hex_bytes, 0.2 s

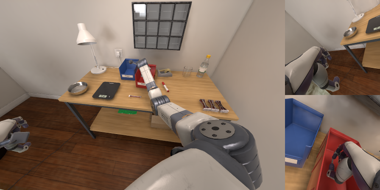R 7 456 785, -9 97 23, 37 -18 91, 7, tips 17 31 106, 18 62 108, 6 45 62, -10 43 56, -22 42 51. L -436 354 166, -19 94 28, 53 34 -78, 39, tips 15 -10 115, 15 -84 117, 6 -43 74, -10 -40 66, -21 -39 60. Head -38 42. Camera 1262, 0 67 74, 100 0 0

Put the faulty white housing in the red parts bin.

7D982D92781D7FD7FCFFF800800800800800800800800800800800800800800800800800800800800800982800800800800800800800800800800800800800800800800800
